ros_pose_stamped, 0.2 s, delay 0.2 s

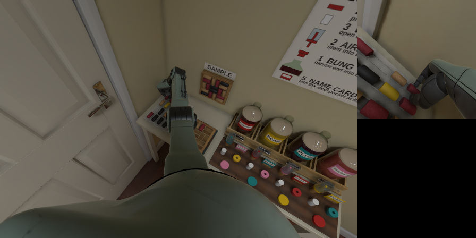R 753 365 30, 15 -11 -98, 22 97 -8, 11, tips 19 35 149, 21 77 150, 8 53 89, -13 48 79. Base. Head 21 55. Camera 97 26 802, 54 21 -82, 36 -93 0
pose: {position: {x: 0.7527, y: 0.3646, z: 0.0301}, orientation: {x: 0.108, y: 0.990, z: -0.049, w: 0.081}}
gripper: {position: 0.0107}
thumb: {thumb_x: 0.0193, thumb_y: 0.0350, thumb_z: 0.1486}
index: {index_x: 0.0205, index_y: 0.0768, index_z: 0.1502}
middle: {middle_x: 0.0083, middle_y: 0.0528, middle_z: 0.0889}
ring: {ring_x: -0.0135, ring_y: 0.0482, ring_z: 0.0793}
base: {forward: 0.0000, left: 0.0000, turn_left: 0.000}
head: {pan: 0.372, tilt: 0.959}

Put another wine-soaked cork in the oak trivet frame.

pose: {position: {x: 0.7528, y: 0.3647, z: 0.0289}, orientation: {x: 0.108, y: 0.990, z: -0.049, w: 0.081}}
gripper: {position: 0.0000}
thumb: {thumb_x: 0.0193, thumb_y: 0.0383, thumb_z: 0.1487}
index: {index_x: 0.0211, index_y: 0.0727, index_z: 0.1504}
middle: {middle_x: 0.0082, middle_y: 0.0528, middle_z: 0.0896}
ring: {ring_x: -0.0135, ring_y: 0.0481, ring_z: 0.0794}
base: {forward: 0.0001, left: 0.0000, turn_left: 0.000}
